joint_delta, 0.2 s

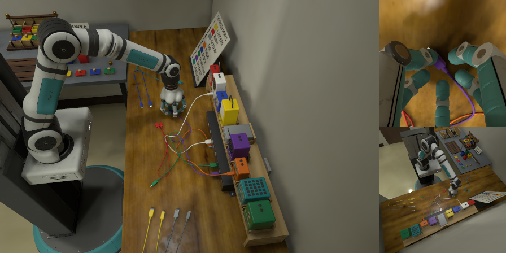R joints -23 23 105 -2 51 72, 540 199 22, 2 -3 -100, 67 -74 3, 33, tips 0 -24 146, 23 -7 147, 14 20 147, -15 20 147, -23 -7 147. Torso joints 471. Base. Camera 507 -609 906, 9 62 -78, 99 -13 1

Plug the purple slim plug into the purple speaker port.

R497502502495496507502t500499502i500500500m500500500r500500500l500500500
